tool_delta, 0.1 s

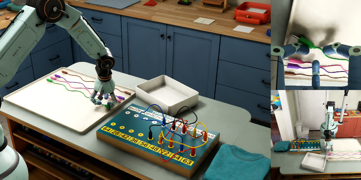R -155 852 1403, -6 97 23, -78 -19 59, 33, tips 0 -24 133, 21 12 133, -22 12 133. Base. Camera 1669, -1 49 87, 100 2 0

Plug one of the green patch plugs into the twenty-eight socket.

R503496493514504503493t500504500i496498499m503498499 B500500500
